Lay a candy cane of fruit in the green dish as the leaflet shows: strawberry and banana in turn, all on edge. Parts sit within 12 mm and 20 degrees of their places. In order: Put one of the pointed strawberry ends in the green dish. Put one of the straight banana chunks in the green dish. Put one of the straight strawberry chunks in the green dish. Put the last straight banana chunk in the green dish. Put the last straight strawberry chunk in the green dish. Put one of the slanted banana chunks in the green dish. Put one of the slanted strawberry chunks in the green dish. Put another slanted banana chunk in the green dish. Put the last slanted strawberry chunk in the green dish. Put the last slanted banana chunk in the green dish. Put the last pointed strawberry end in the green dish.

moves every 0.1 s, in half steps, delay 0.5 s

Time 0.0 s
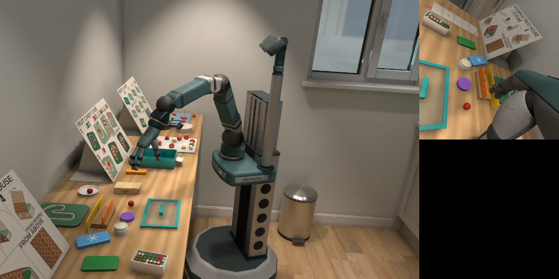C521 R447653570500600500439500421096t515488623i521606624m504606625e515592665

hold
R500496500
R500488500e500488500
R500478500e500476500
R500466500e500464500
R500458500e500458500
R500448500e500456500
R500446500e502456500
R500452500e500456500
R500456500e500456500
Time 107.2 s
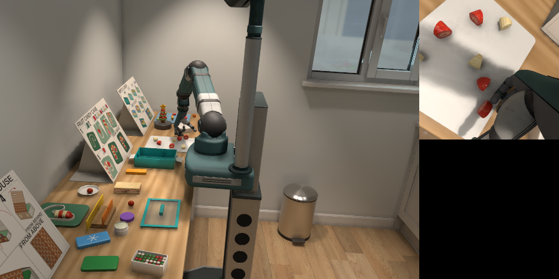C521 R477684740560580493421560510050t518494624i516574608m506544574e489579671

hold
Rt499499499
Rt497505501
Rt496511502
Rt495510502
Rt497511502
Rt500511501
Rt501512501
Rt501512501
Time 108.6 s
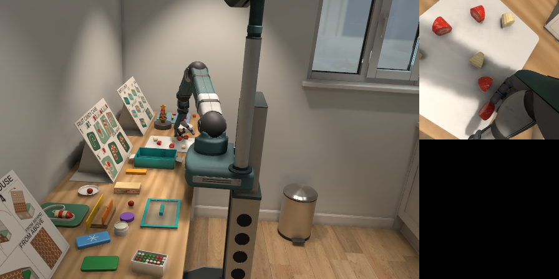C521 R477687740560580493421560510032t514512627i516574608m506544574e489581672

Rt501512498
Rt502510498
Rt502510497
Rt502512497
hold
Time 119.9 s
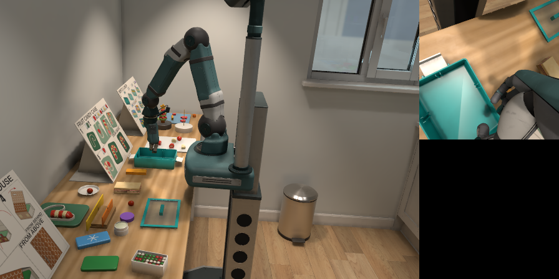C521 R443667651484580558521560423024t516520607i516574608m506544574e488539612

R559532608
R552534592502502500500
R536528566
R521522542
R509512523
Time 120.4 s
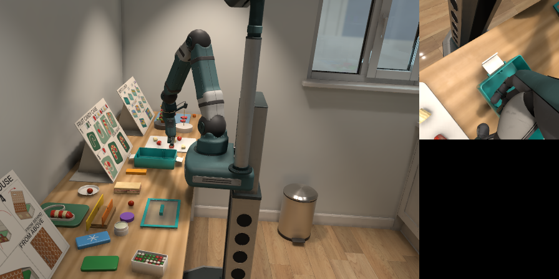C521 R461670683491580559513560421024t516520607i516574608m506544574e490542627

hold
hold
R500500500500500500500
Rt503497505
Rt504495508
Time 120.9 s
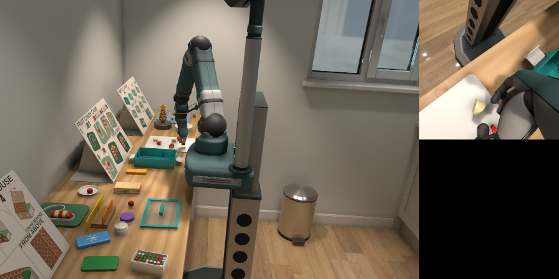C521 R473678703491580559512560421024t516520607i516574608m506544574e491550643

Rt503495508
Rt500496506
Rt499496505
Rt498495505
Rt499495504
Rt499495503
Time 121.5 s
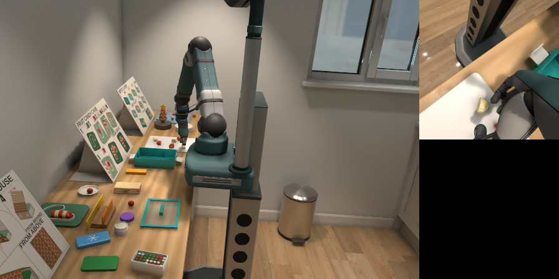C521 R473678705491580559512560421027t519517611i516574608m506544574e491550644

Rt499495503
Rt499495502
Rt499495502
Rt499495501
Rt499495501
Rt501498500
R498506500500498500500t501498500
R499514498t501498500
R499522498t501496500
R498526500
R500526502t501498500
R500524500t501499500
R500518500t501499500
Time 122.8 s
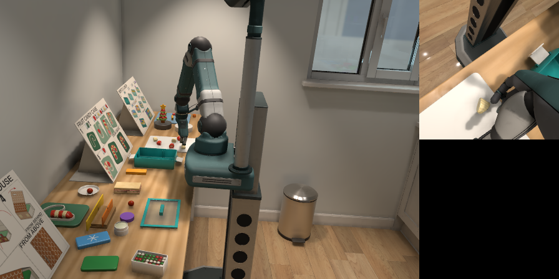C521 R473679704491580559512560421046t517498624i516574608m506544574e491550644

R500512498t501499500
hold
hold
hold
Rt499500500
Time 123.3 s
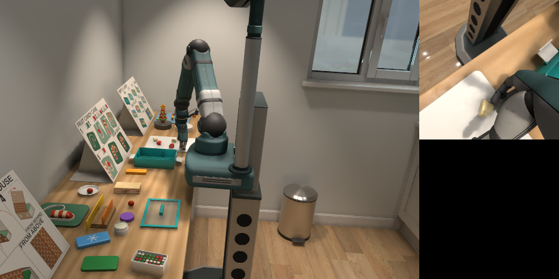C521 R473685704491580559512560421050t518494624i516574608m506544574e489554648

Rt498499499
Rt496505501
Rt495511502
Rt495510502
Rt498511502
Rt500511501
Rt501512501
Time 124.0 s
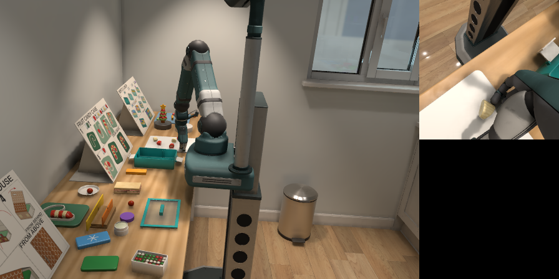C521 R473687704491580559512560421051t518493624i516574608m506544574e489554649

Rt501511501
Rt501510501
Rt501510500
Rt501512500
Rt501512499
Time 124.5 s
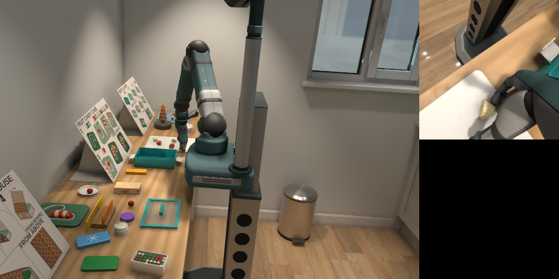C521 R473687704491580559512560421034t513509627i516574608m506544574e489554649

Rt500512498
Rt500511498
Rt501511497
Rt501510497
Rt502512497
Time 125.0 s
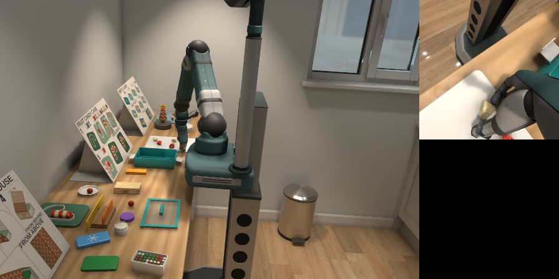C521 R473687704491580559512560421016t515528628i516574608m506544574e489554649

Rt501512496
hold
R500500500t500512496
R500494500t502511496
R500482500t502511496
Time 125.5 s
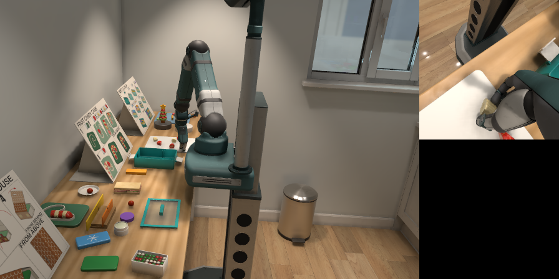C521 R473687704491580559512560421005t516540625i516575608m506544574e489554649

R500466500
R500452498
R494448488
R485450476
R468460451500504500500
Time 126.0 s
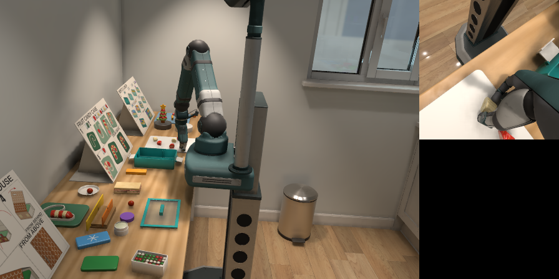C521 R473685704491580559512560421002t517544624i516578608m506544574e489553648

R454470426500506500500
R440478404500504500500
R433486390
R430490387
R428492385
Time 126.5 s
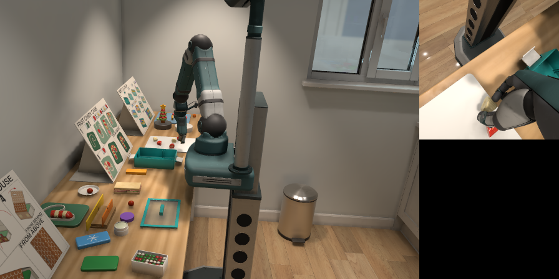C521 R471673700491580560512560421001t517545624i516579608m506544574e491548640

R428494385498498500500
R428494385500496500500
R428494385500494500500
R430496385500492500500
R430496385500494500500
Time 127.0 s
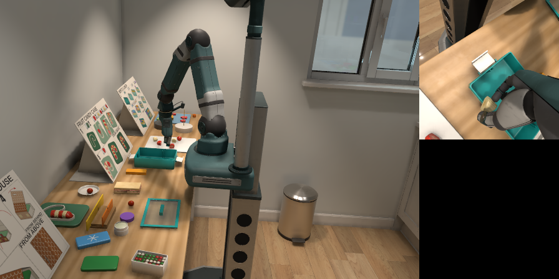C521 R454668673492580560510560421001t517545624i516579608m506544574e489541623

R428498385500494500500
R428500385
R428500385
R428500385500502500500
R428502385500504500500
